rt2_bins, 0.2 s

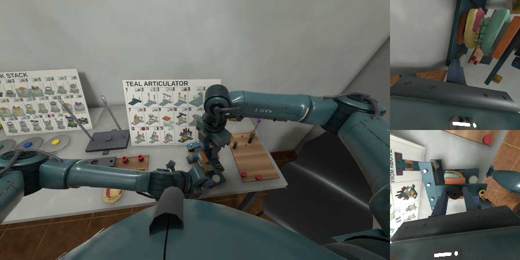R 396 -106 123, 0 0 -100, -89 -45 0, 36. L 320 -94 29, 20 -72 -67, 18 -64 74, 0. Base. Head -8 46. Camera 109 -11 534, 69 -10 -72, -14 -99 0

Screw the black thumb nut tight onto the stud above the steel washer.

0 128 128 128 128 129 135 173 128 128 128 128 128 128 255 128 128 128 128 128
